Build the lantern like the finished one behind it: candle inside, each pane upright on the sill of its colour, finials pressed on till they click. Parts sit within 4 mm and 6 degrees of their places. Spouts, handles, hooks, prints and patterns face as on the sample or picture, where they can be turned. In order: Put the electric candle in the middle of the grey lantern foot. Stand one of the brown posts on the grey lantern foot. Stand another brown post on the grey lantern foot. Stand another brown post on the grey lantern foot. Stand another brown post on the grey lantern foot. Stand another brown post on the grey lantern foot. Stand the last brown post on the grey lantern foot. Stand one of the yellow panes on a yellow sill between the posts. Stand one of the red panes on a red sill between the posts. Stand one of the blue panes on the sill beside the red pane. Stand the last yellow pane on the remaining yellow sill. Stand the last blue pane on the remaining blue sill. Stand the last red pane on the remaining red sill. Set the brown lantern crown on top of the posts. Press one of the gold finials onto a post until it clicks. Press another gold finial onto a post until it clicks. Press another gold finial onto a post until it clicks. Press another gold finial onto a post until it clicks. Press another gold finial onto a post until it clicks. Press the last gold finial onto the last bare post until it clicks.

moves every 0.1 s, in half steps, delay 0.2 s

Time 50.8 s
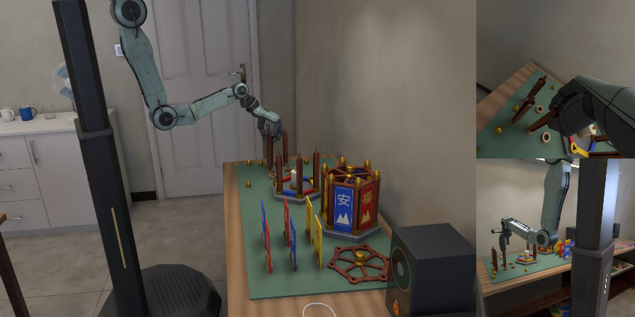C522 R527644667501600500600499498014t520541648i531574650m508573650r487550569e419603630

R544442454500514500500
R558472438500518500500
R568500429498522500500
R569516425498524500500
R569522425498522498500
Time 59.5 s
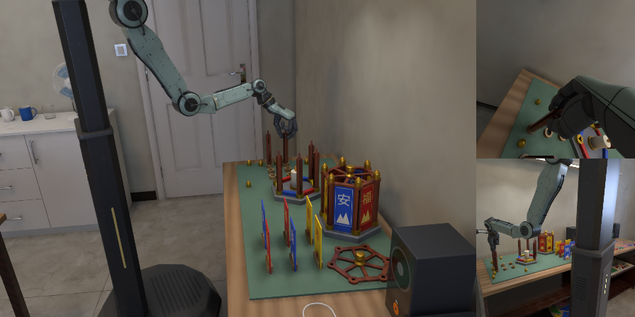C522 R546650684500600500598500478015t520538648i531571650m508571650r487549571e440595645

R494420484500492500500
R491418469500488500500r500501498
R487438445500482500500
R481468425498474500500
R477496410498468500500
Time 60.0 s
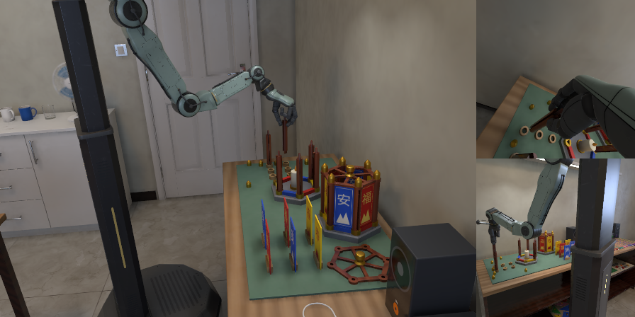C522 R544631680501600500599499485015t520538648i531571650m508571650r487550568e439596641

R475514404500464500500
R474522402500464500500
R474522400500464500500
R474522402500464500500
R475522404498464500500
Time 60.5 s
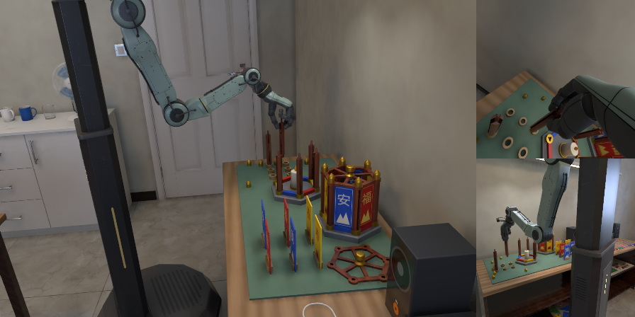C522 R538632654501600500599499517015t520538648i531571650m508571650r487551567e427601627

R475522410498466500500
R478520418498470500500
R481516431498476500500
R485512447500480500500
R491506465500486500500
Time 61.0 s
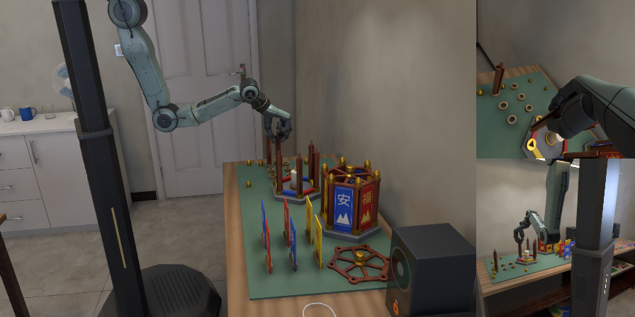C522 R531637630502600500589498546015t520538648i531571650m508571650r487551567e423602620

R496504480
R499502492498498502500
hold
hold
hold
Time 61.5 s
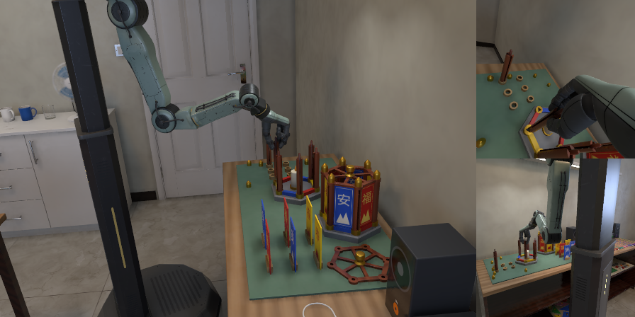C522 R530639623502600500584499554015t520538648i531571650m508571650r487551567e424602619

hold
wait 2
R500504500
R498512502502502500500
R498520504
R500526502502502500500
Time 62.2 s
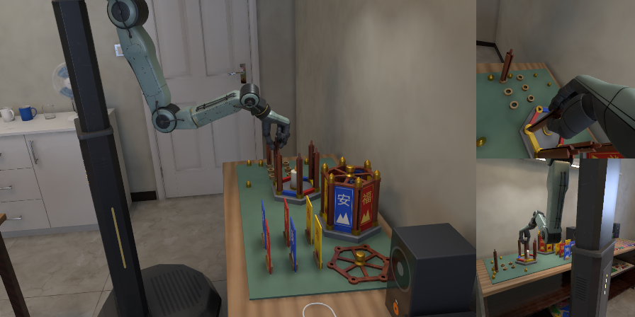C522 R529640623501600500584499554015t520538648i531571650m508571650r487551567e424602619

R500526502502502502500
R500522500
R500514500
R500506500
R498504500
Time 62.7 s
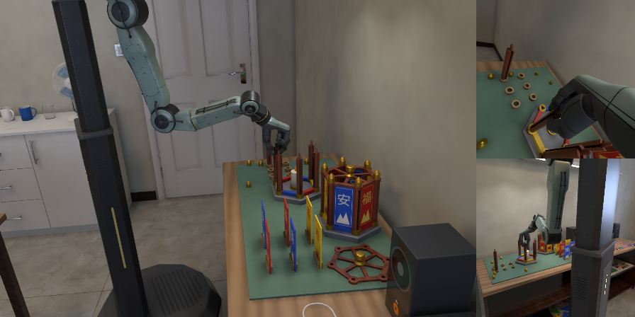C522 R530646624501600502585499553014t520538648i531571650m508571649r487551567e423602619

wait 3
R500502500t501511497i499494498m500495498
Rt500500501i500499500m500499500
Rt500499500i500501500m500501500
hold
Rt500500499i500501500m500502500
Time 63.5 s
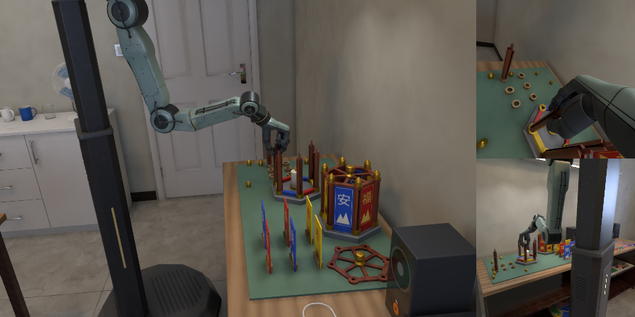C522 R529646624501600502585498553017t519535649i531572650m508572650r487551567e423603619

Ri500501500
R500498500t500496500i500506500m500506500r500500501
R500494500t500492500i500512500m500510500r500498506
R502486500i500509500m500508500r500499506
R502472500t500497500r500499507
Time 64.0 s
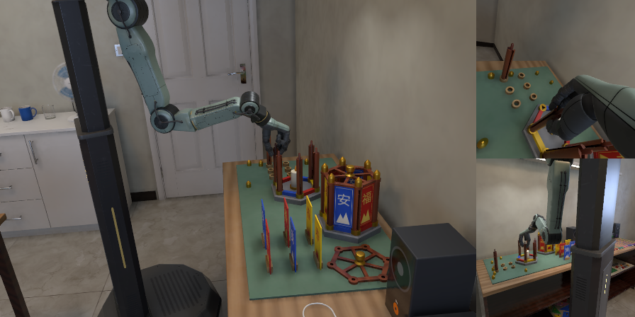C522 R529646624501600501585499553028t519532648i531578650m508578650r487550569e423603619

R500450500t500501500r500499507
R498428502i500499500
R499412506
R500408516
R497420536500498500500r500500501
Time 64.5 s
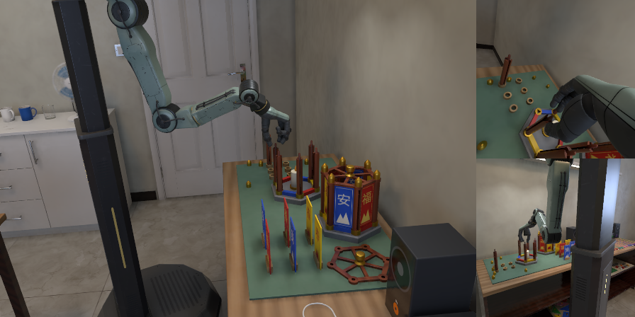C522 R529630624501600501585498552034t519529648i531583650m508583650r487548579e426602618

R496446561
R496480583500496502500
R495510597500496502500
R493530599500496500500
R493536597500496500500
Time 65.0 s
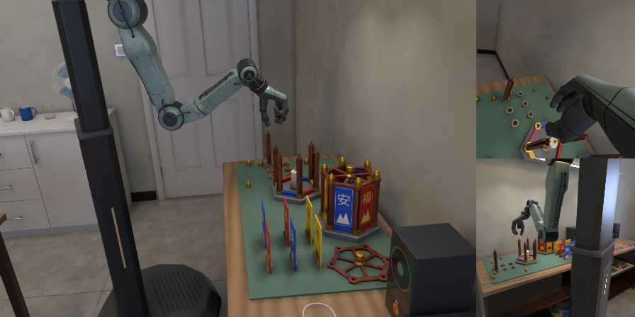C522 R528619642501600501584499554034t519529648i531582650m508583650r487548580e429601622

R493538595500496500500
R493540595
R495540595500496500500
R495538591
R496532579502498498500
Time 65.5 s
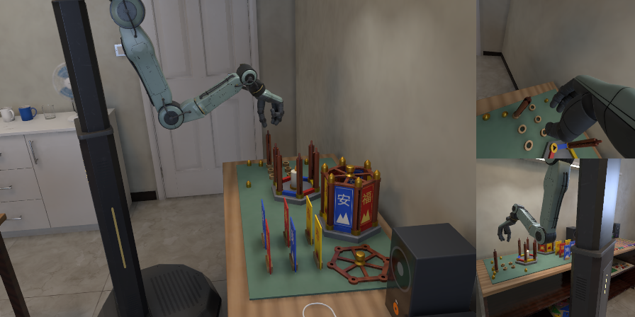C522 R526629669500600500582500557034t519529648i531582650m508583650r487548580e426602629

R496526563502498498500
R496518541
R498510522
R499504508502498500500
hold
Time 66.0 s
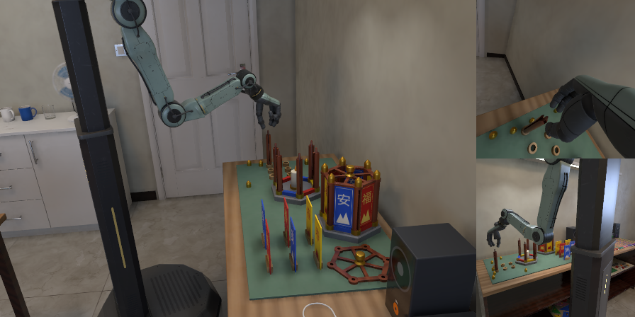C522 R525636684500600500581500558034t519529648i531582650m508583650r487548580e426601632

R502500500500500500500
hold
hold
hold
hold
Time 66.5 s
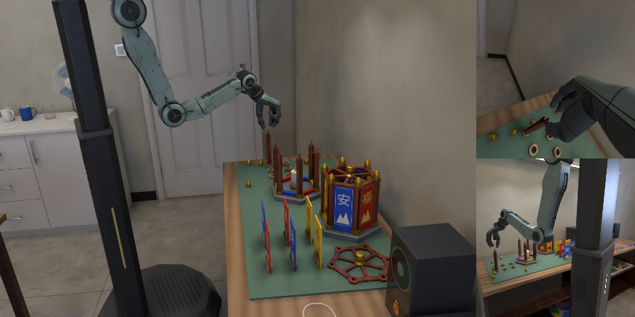C522 R526636684500600500581500559034t519529648i531582650m508583650r487548580e427601632

R500502498500502500500
R500508500500506500500
R500518500500510500500
R500528500500510500500
R500544500500506500500
R500556500i500498500m500498500
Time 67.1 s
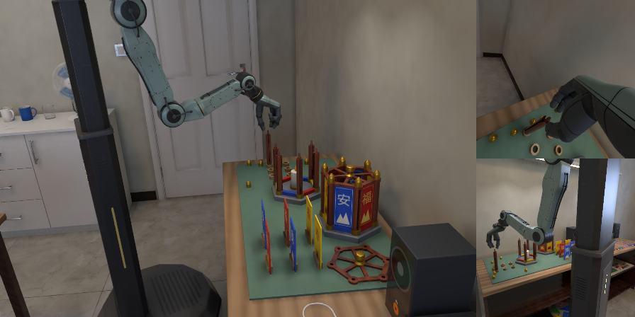C522 R526640684500600500584500554034t519529648i531582650m508583650r487548580e425602632

R500550500t500504500i500494500m500495500
R500534500
R500520500i500494500m500495500
R500510500t500503500i500494500m500495500
Rt500503500i500494500m500495500
